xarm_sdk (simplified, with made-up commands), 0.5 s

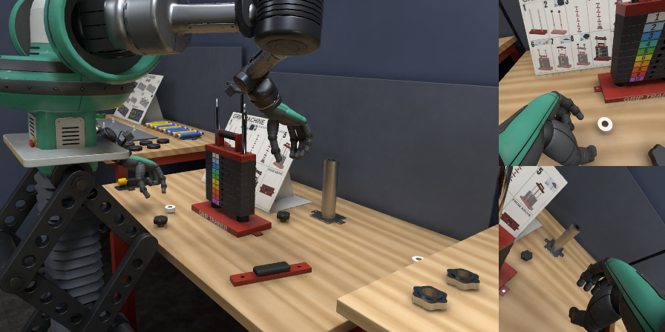R 443 -181 249, 3 -12 -99, 100 7 3, 36, tips 15 22 124, 21 73 125, 4 72 125, -13 72 122, -28 75 109. L 284 253 63, 11 -46 -88, -97 -25 1, 30, tips 15 -15 124, 15 -78 126, 6 -43 74, -10 -40 66, -22 -39 60. Base. Camera -227 -940 483, 57 78 -25, 81 -59 2
right.set_servo_cartesian([442.6, -181.0, 248.7, 178.5, 7.2, 93.7])
right.set_gripper_position(316)
right.move_thumb(15.0, 21.8, 124.0)
right.move_index(21.1, 72.6, 125.1)
right.move_middle(3.9, 72.4, 124.9)
right.move_ring(-12.8, 72.4, 121.9)
right.move_little(-28.0, 74.8, 108.7)
left.set_servo_cartesian([283.8, 252.5, 62.6, 179.5, -28.4, -75.1])
left.set_gripper_position(270)
left.move_thumb(14.9, -15.4, 124.5)
left.move_index(15.1, -78.1, 125.5)
left.move_middle(6.4, -43.5, 74.2)
left.move_ring(-10.0, -40.2, 66.1)
left.move_little(-21.5, -39.0, 59.6)
base.move(0.0, 0.0, 0.0)

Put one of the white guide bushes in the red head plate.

right.set_servo_cartesian([460.5, -223.4, 220.6, 178.2, 7.2, 93.5])
right.set_gripper_position(317)
right.move_thumb(15.3, 22.1, 124.1)
right.move_index(20.4, 73.0, 125.2)
right.move_ring(-12.8, 72.6, 121.9)
right.move_little(-28.0, 75.2, 108.6)
left.set_servo_cartesian([283.9, 252.6, 62.5, 179.5, -28.3, -75.1])
left.set_gripper_position(272)
left.move_thumb(15.0, -15.2, 124.5)
left.move_index(15.0, -79.0, 125.3)
left.move_middle(6.3, -43.5, 73.8)
left.move_ring(-9.5, -40.3, 66.2)
left.move_little(-21.1, -39.3, 60.1)
